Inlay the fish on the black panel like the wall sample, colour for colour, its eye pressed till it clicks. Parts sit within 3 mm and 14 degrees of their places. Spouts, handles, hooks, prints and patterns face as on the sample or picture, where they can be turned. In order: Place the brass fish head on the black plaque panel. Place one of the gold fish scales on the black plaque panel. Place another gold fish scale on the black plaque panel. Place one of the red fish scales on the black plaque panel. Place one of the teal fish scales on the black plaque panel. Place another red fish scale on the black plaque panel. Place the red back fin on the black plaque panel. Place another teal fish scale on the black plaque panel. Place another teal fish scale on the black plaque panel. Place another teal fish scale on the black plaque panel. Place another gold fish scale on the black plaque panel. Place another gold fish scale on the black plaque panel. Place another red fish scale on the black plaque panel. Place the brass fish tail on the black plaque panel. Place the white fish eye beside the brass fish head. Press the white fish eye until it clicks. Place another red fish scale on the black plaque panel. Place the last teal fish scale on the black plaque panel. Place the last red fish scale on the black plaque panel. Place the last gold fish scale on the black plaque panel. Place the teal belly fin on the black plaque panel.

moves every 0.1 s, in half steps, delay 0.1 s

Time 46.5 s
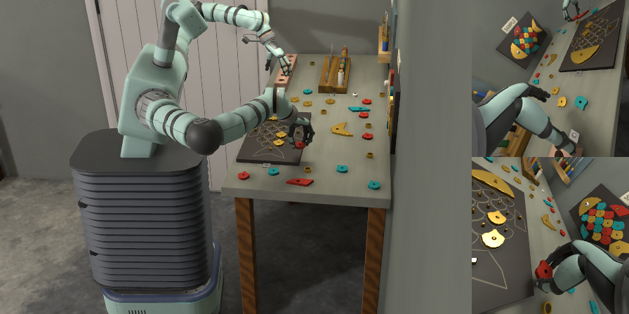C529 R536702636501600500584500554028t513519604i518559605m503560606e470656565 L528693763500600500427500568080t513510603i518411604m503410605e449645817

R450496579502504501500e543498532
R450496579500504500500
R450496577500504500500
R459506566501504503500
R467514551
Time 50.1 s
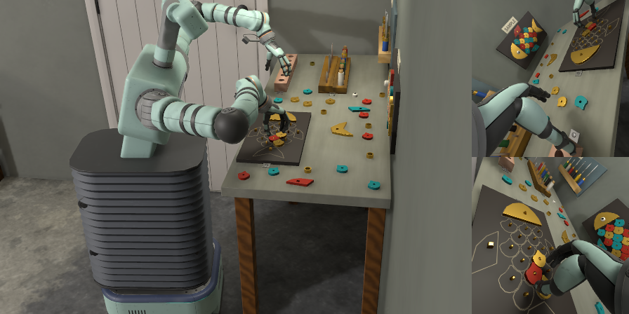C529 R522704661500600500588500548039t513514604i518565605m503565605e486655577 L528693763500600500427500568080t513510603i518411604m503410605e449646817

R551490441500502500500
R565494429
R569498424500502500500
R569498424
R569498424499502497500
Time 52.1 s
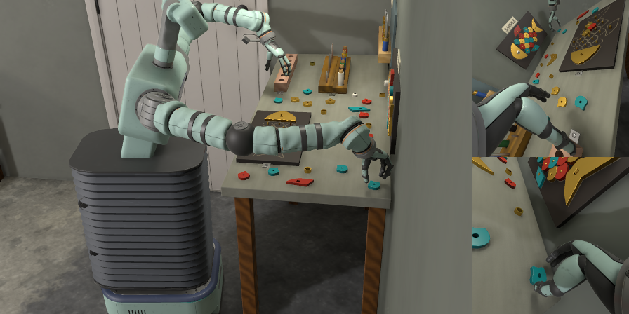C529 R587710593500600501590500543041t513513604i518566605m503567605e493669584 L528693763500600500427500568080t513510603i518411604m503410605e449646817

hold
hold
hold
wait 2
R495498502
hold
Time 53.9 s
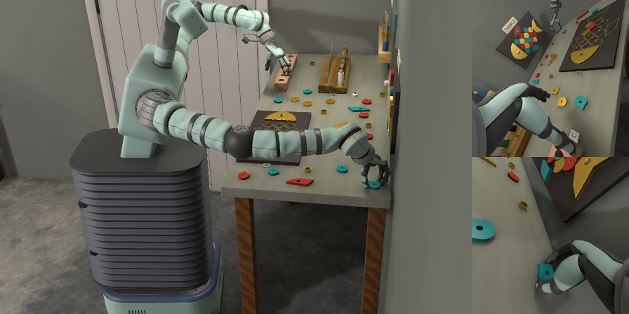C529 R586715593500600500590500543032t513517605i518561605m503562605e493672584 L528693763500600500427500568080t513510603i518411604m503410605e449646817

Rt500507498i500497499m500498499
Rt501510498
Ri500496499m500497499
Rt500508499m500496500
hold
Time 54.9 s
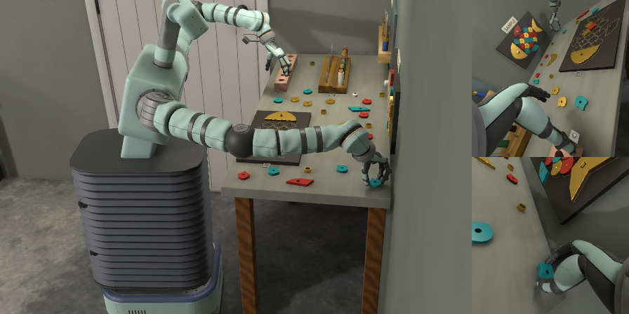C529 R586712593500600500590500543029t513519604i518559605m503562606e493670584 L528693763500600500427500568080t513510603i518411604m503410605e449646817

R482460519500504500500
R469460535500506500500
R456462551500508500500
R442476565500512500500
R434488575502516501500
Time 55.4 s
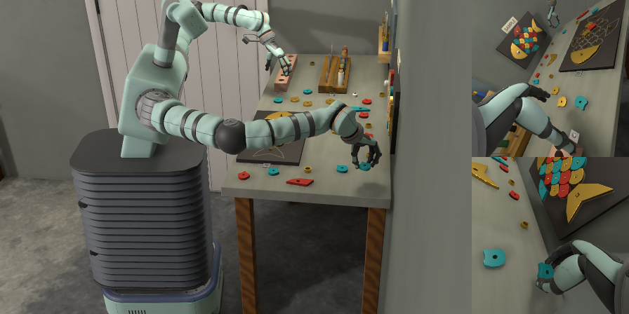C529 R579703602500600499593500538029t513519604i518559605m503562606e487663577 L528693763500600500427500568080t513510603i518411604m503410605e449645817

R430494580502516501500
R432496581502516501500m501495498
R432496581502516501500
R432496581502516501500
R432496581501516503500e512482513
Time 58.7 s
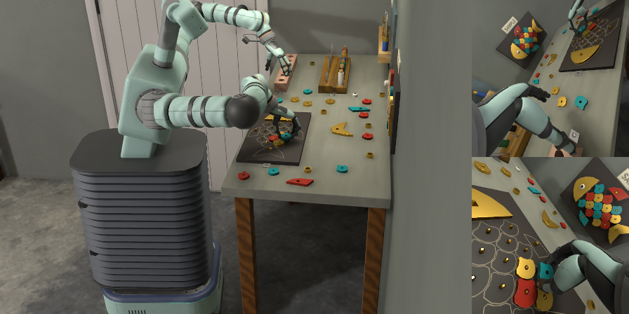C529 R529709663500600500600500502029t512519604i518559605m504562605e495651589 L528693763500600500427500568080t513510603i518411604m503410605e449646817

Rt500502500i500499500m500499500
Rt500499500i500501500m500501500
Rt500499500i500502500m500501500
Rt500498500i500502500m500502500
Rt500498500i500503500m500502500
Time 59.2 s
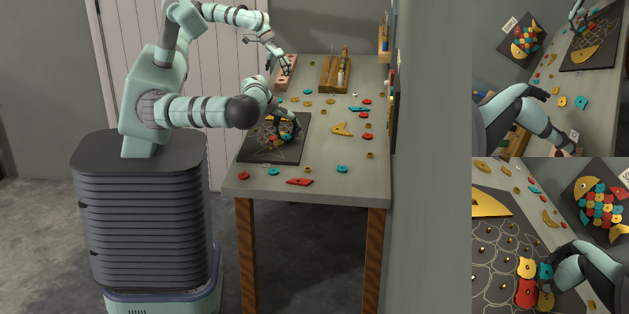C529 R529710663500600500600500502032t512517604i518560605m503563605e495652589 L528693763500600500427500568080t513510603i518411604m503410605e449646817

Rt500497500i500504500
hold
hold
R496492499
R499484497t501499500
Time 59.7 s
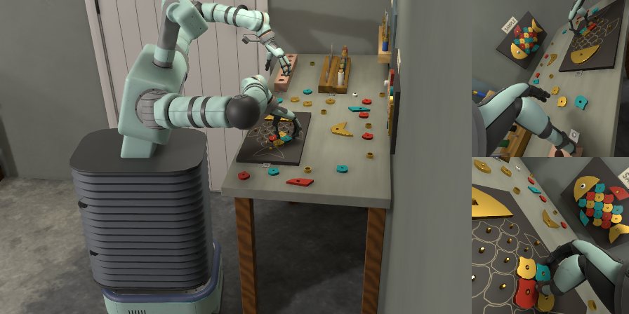C529 R529710663500600500600500502038t512515604i518564605m503565605e495652589 L528693763500600500427500568080t513510603i518411604m503410605e449646817

R507476498
R515472500500498500500t500498500i500501500m500501500
R532476500500496500500
R551480501500494500500t500499500
R569488504500492500500
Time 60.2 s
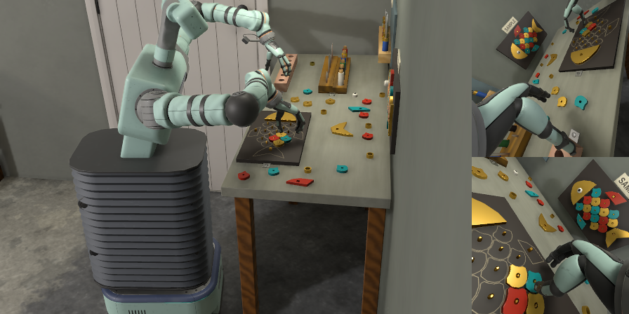C529 R533704663499600500600501504040t513513604i518565605m503566605e494650589 L528693763500600500427500568080t513510603i518411604m503410605e449646817

R584496505501492498500
R591498504501492498500
R591498504501490498500
R591498504501490498500
R593498504500490496500
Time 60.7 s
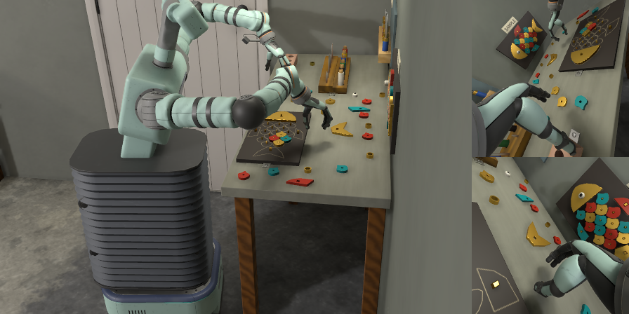C529 R556703665499600500599501512040t513513604i518565605m503566605e499655595 L528693763500600500427500568080t513510603i518411604m503410605e449646817

R593498504500490496500
R591498504501490498500
R591498504501490498500
R588502505501490496500
R576516504501492496500
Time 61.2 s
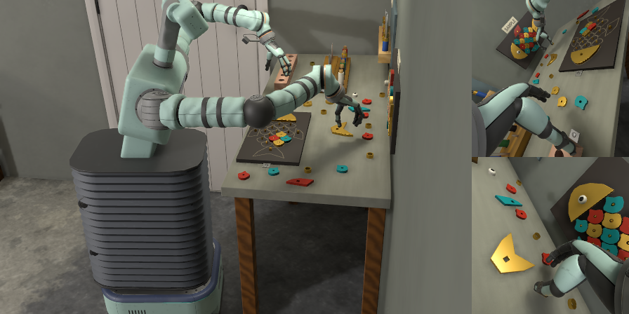C529 R582703666498600499598502522040t513513604i518565605m503566605e505662610 L528693763500600500427500568080t513510603i518411604m503410605e449646817

R559528504499494497500
R538526502499496497500
R520516499
R507506498
hold
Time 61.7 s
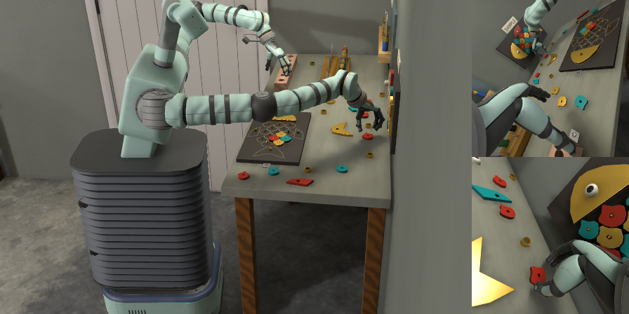C529 R597709667499600499596501527040t513513604i518565605m503566605e508667629 L528693763500600500427500568080t513510603i518411604m503410605e449646817

hold
hold
hold
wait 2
R491496496
hold
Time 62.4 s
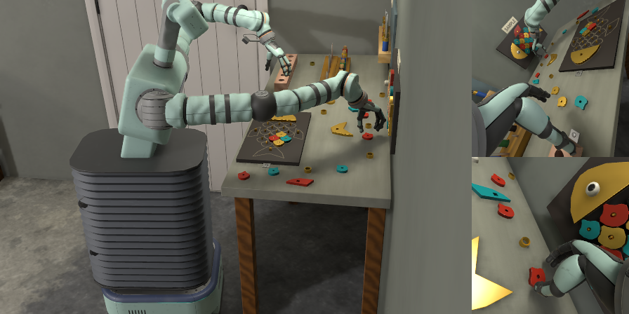C529 R598710667500600499596501527040t513513604i518565605m503566605e508667630 L528693763500600500427500568080t513510603i518411604m503410605e449646817

hold
hold
R492506499501498498500
R490514498
R491518496
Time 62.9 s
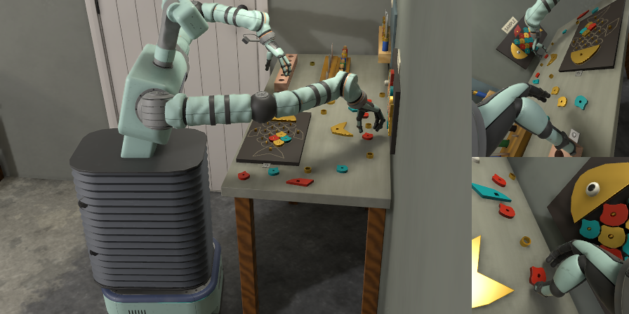C529 R597710667500600500596500527040t513513604i518565605m503566605e508668628 L528693763500600500427500568080t513510603i518411604m503410605e449646817

R494518498t500503500i500497500m500497500
R496514499t500505500i500495500m500495500
R494510498m500495500
R494504498t500504500i500495500m500495500
Rt500504500m500496500
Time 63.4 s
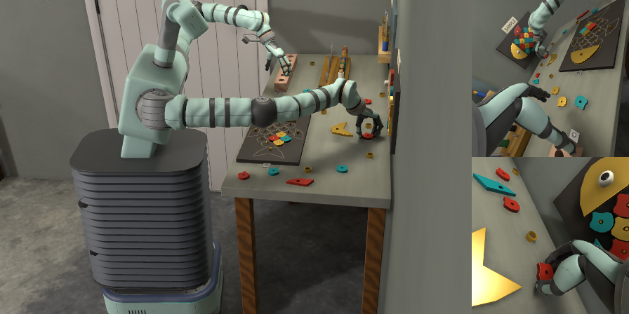C529 R597715667500600500596500527033t513517604i518562605m503562605e508670627 L528693763500600500427500568080t513510603i518411604m503410605e449646817

Rt500502500i500498500m500499500
Rt501507499i499497499m500498499
Rt501509498i499495499
hold
Rt501510498i500494499m501496499
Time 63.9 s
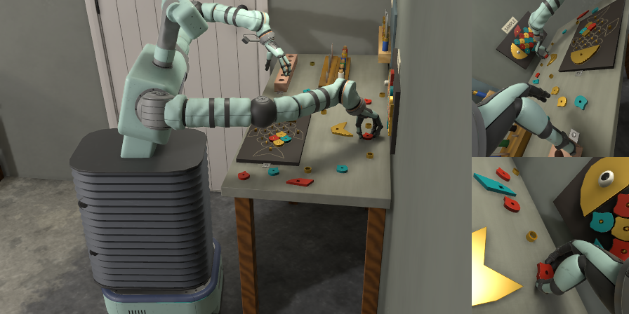C529 R597715667500600500596500527030t513518604i518560605m503561605e508670627 L528693763500600500427500568080t513510603i518411604m503410605e449646817

Rt500509499
R496494499
R496486499
R494474498
R493466497
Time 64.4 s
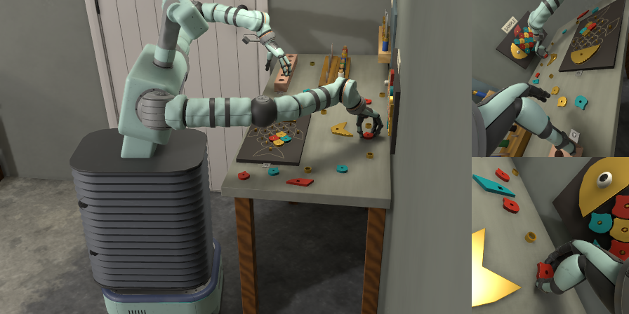C529 R597714667500600500596500527029t513518605i518559605m504561605e508670627 L528693763500600500427500568080t513510603i518411604m503410605e449646817

R486460499
R471458502502502501500e498474473
R451460504502506501500
R431464507500510500500
R412476510500512500500
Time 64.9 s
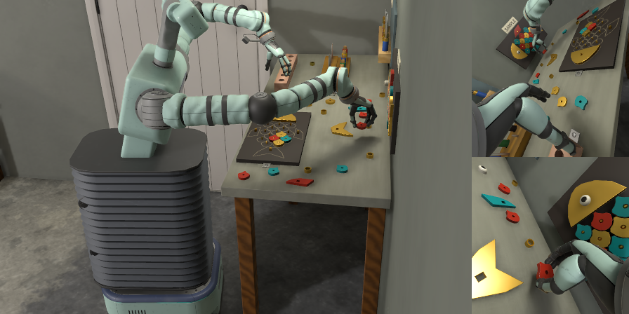C529 R589704668501600500597499524029t513518605i518559605m504561605e507664619 L528693763500600500427500568080t513510603i518411604m503410605e449645817

R401490511499514502500
R399496512499514502500
R400496514501514503500
R400496514501514503500
R398496514501516503500
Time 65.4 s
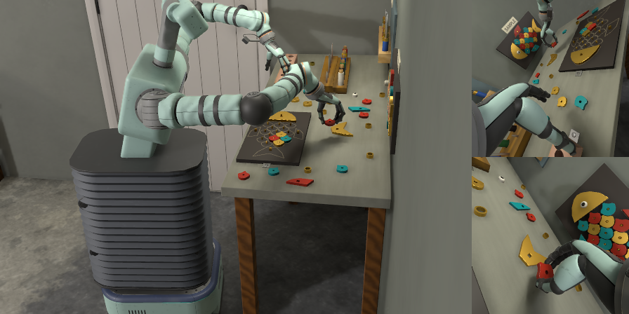C529 R563702672501600500599499511029t513518605i518559605m504561605e503657604 L528693763500600500427500568080t513510603i518411604m503410605e449646817

R399498512499516502500e493466497
R401498512499514502500
R409504512499512502500
R423512510499510502500
R446516507499506502500
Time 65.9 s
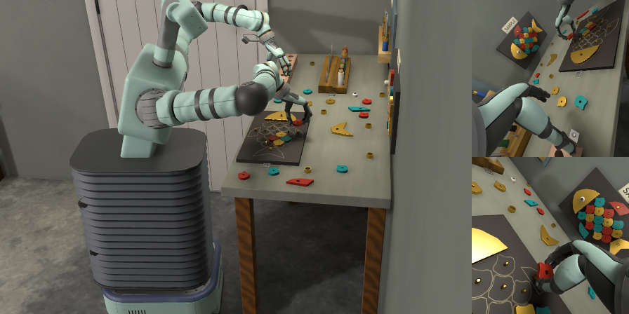C529 R538704675501600500600499498029t513518605i518559605m504561605e501648602 L528693763500600500427500568080t513510603i518411604m503410605e449645817

R466514504499504502500
R482506502
hold
R496498499
hold
hold
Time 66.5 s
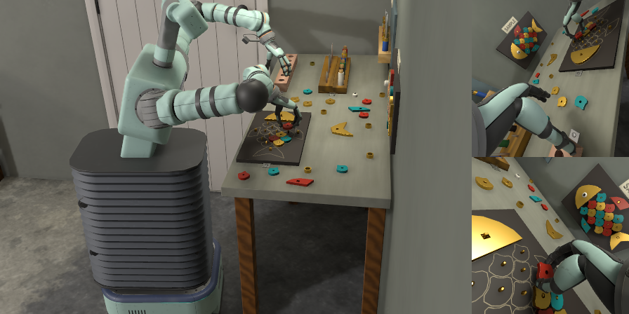C529 R531707676500600500600500496029t513518605i518559605m504561605e501647604 L528693763500600500427500568080t513510603i518411604m503410605e449645817

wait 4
R501496498
hold
hold
R498498499
hold
hold
R498502499502494501500
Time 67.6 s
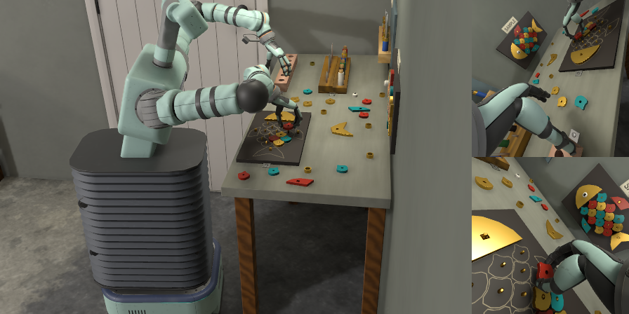C529 R532707677500600500600500496029t513518605i518559605m504561605e501647604 L528693763500600500427500568080t513510603i518411604m503410605e449645817

R498508499500490500500
R498508499
R498506499
R498502499
R498500499t500507498i500496499m500497499
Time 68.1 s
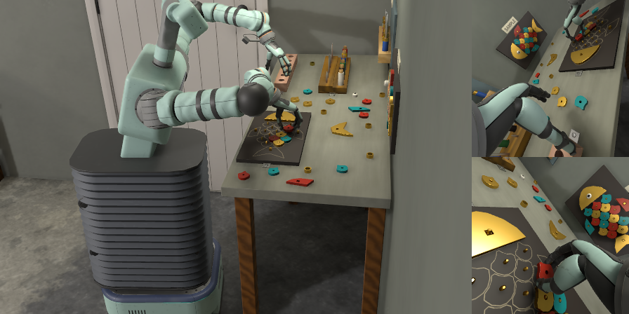C529 R532709677500600499600500500029t513518605i518559605m504561605e502650604 L528693763500600500427500568080t513510603i518411604m503410605e449645817

Rt500502500i500499500m500499500
Rt500499500i500501500m500501500
Rt500499500i500502500
Rt500499500i500502500m500502500
Rt500498500i500503500m500503500
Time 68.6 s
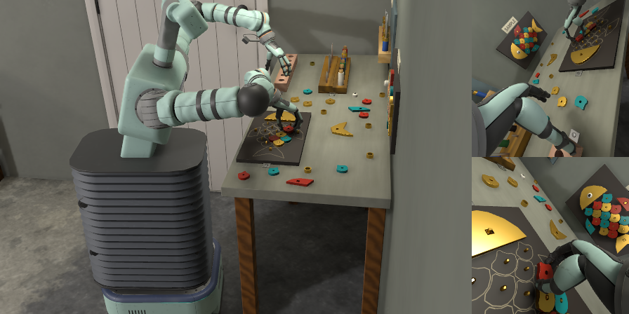C529 R532710677500600499600500500032t513517605i519560605m503562605e502650604 L528693763500600500427500568080t513510603i518411604m503410605e449645817

Rt500497500i500503500
Ri499503500
hold
hold
hold
R496492499
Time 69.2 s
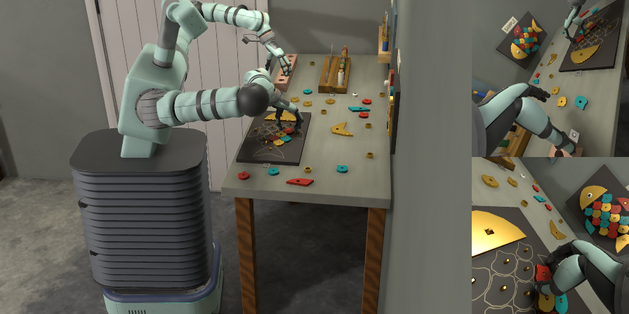C529 R532710677500600499600500500038t513514605i518564605m503565605e502650604 L528693763500600500427500568080t513510603i518411604m503410605e449645817

R497486497502498501500
R498478493502494501500
R500472485500488500500
R498474471500478500500
R499482459500470500500
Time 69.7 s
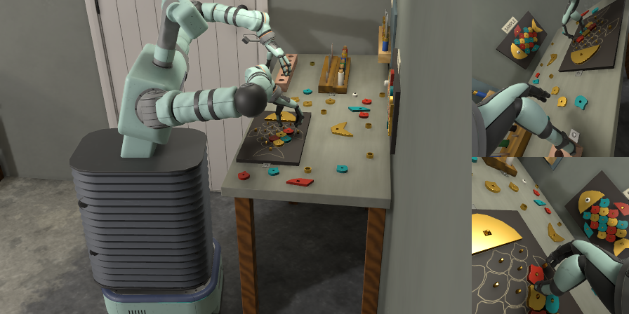C529 R532705675500600500600500507038t513514605i518564605m503565605e500649600 L528693763500600500427500568080t513510603i518411604m503410605e449645817

R500490444501466498500
R500494434500464500500
R501496427500462500500
R501498427500462500500
R503498428500464500500
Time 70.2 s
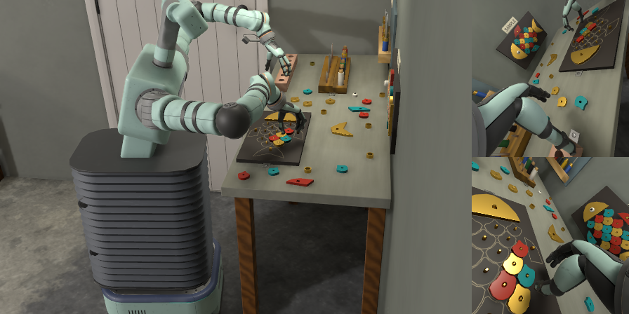C529 R533703658500600500592500540038t513514605i518564605m503565605e488653580 L528693763500600500427500568080t513510603i518411604m503410605e449645817

R502498430500464500500
R502498430500462500500
R502498430500462500500
R503498428500462500500
R503498428500462500500
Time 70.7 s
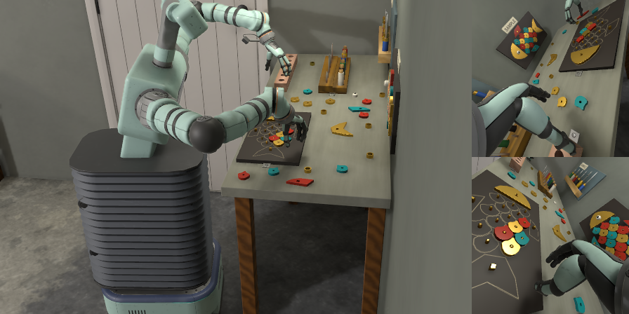C529 R534704639500600501572500569038t513514605i518564605m503565605e472655566 L528693763500600500427500568080t513510603i518411604m503410605e449645817

R502498430498462499500
R500498429498462499500
R500498429500464500500
R501500432500464500500
R501502432498462499500
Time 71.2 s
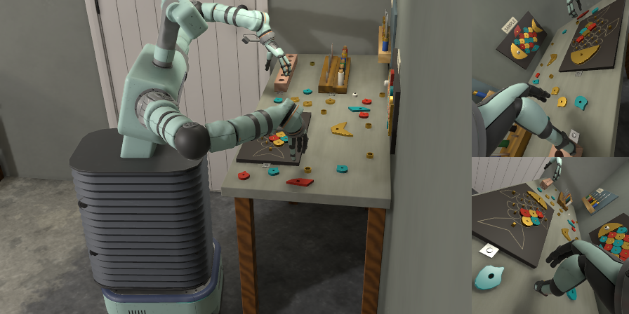C529 R534704619500600501544499590038t513514605i518564605m503565605e463656561 L528693763500600500427500568080t513510603i518411604m503410605e449645817

R501506432498462499500
R501518442500464500500
R501528455500466500500
R498524471498474499500e520512508
R498514482498484499500
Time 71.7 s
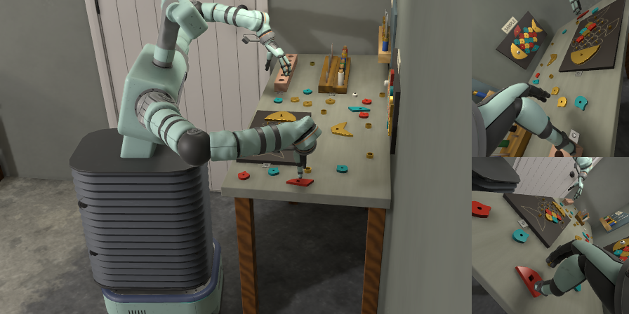C529 R535709603500600501512499599038t513514605i518564605m503565605e464661561 L528693763500600500427500568080t513510603i518411604m503410605e449645817

R498504493
hold
hold
hold
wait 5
R497502501
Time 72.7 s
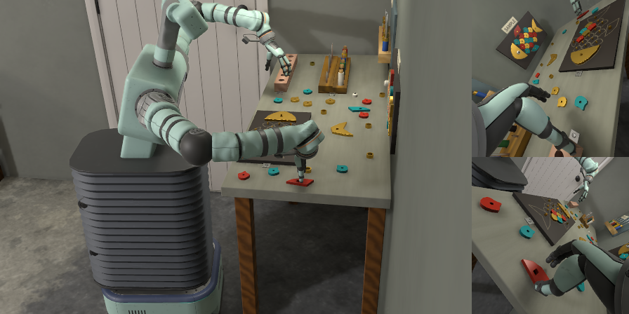C529 R535710602500600501507499600038t513514605i518564605m503565605e466661562 L528693763500600500427500568080t513510603i518411604m503410605e449646817

R495510502497502501500
R496516500
R496518500t500504500i500497500m500497500
R497516501t500506500i500495500m500495500
R498510499t500506500i500495500m500495500
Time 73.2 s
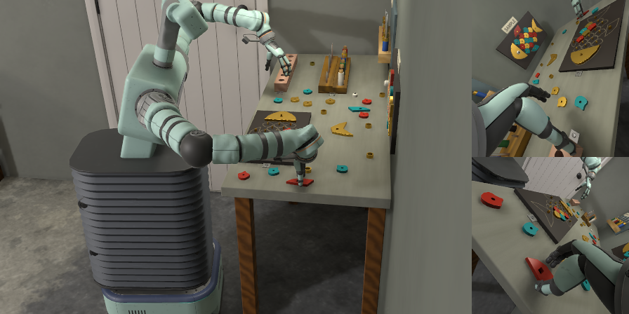C529 R535714602499600499508501600035t513516605i518563605m503563605e466663561 L528693763500600500427500568080t513510603i518411604m503410605e449646817

R498504499t500505500i500495500m500495500
Rt500500499i500495500m500495500
Rt500503499i500499500m500499500
Rt501508498i500497499
Rt501511498i500495498m500501499
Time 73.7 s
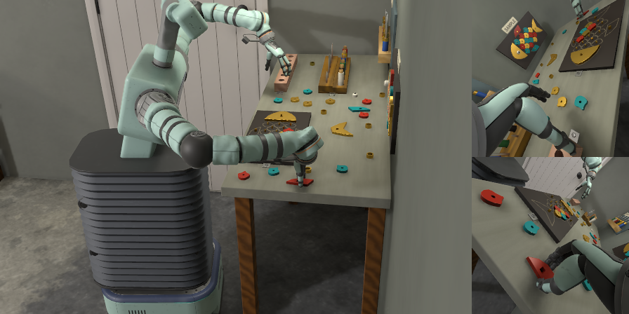C529 R535715602500600500508500600027t513519604i518558605m503558605e466663562 L528693763500600500427500568080t513510603i518411604m503410605e449646817

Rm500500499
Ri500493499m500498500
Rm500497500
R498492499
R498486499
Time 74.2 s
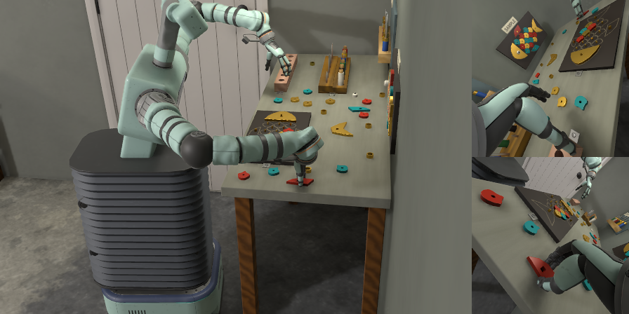C529 R535715602499600499508501600025t513521604i518559605m503558605e466663562 L528693763500600500427500568080t513510603i518411604m503410605e449646817

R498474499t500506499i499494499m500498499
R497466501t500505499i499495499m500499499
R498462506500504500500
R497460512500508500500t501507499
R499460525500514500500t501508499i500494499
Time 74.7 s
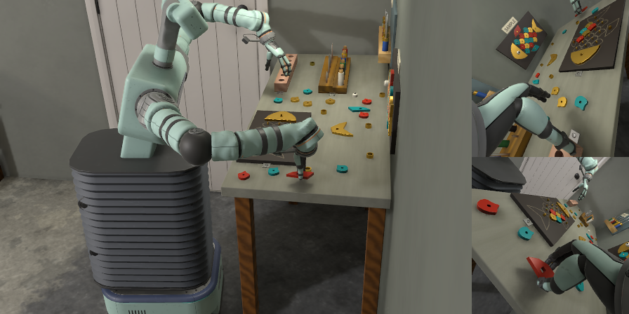C529 R535708603499600499510501600025t513521604i517558605m503558605e465661561 L528693763500600500427500568080t513510603i518411604m503410605e449646817

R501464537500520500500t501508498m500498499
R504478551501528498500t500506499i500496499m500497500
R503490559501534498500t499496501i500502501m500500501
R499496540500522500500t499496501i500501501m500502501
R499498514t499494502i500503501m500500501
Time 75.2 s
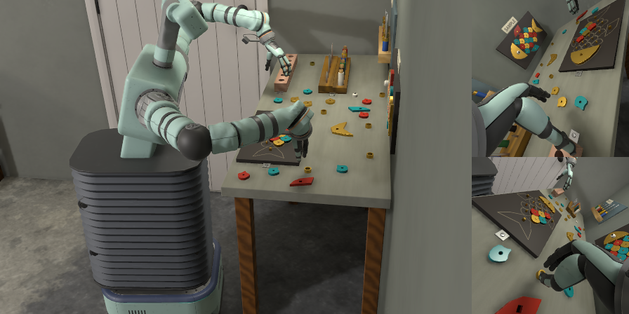C529 R536702615500600499533501595015t513527603i517553605m503556605e465658561 L528693763500600500427500568080t513510603i518411604m503410605e449646817

Rt500497501
hold
R498496499500498500500t500496500i500504500m500503500
R498496495500494500500t500491500i500509500m500508500
R497498490500488500500m500508500
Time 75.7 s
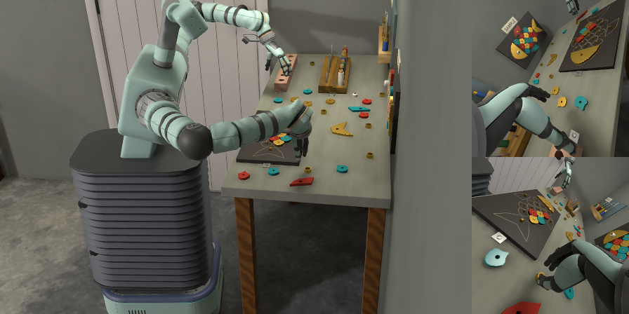C529 R536702615499600499532501595023t513522605i517557605m503558605e465658562 L528693763500600500427500568080t513510603i518411604m503410605e449646817

R498500482500482500500
R498502471500476500500
R499506463501474498500
R499512459501474498500
R499522463502474501500
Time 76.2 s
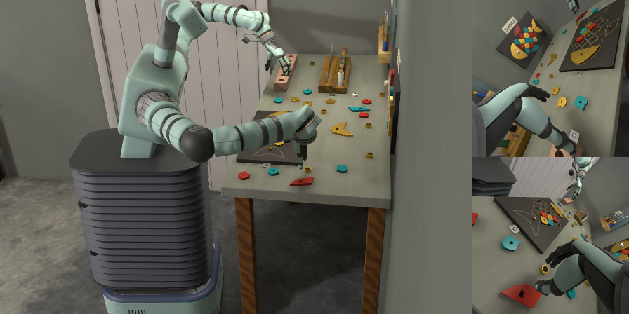C529 R536704608500600500513500599037t513515605i517564605m503564606e466660562 L528693763500600500427500568080t513510603i518411604m503410605e449646817

R500526472500474500500
R498520482500480500500
R497510490500488500500
R497502497
hold
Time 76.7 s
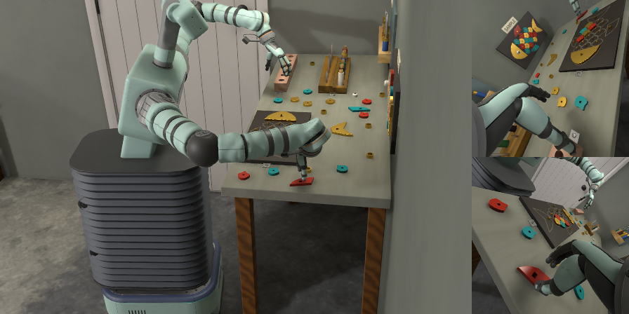C529 R536710602500600501495499600037t513515605i517564605m503564606e469664563 L528693763500600500427500568080t513510603i518411604m503410605e449646817

hold
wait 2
R500506500
R499514497498502499500
R499518497
R498518499t500504500i500497500m500497500
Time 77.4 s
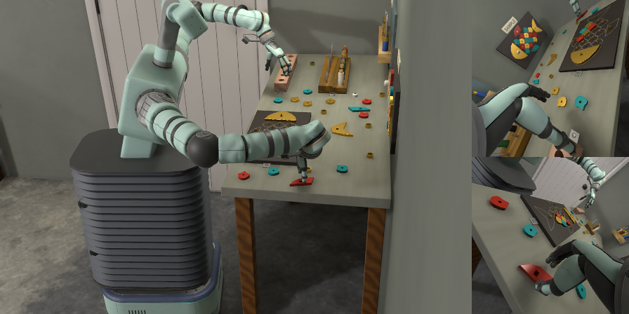C529 R536712602500600500495500600037t513515605i517564605m503564606e469664563 L528693763500600500427500568080t513510603i518411604m503410605e449646817

R497516501t500506500i500495500m500494500
R497512501t500506500i500495500
Rt500505500i500495500m500494500
Rt500503500i500498500m500499500
Rt501506498i500497499m500498499
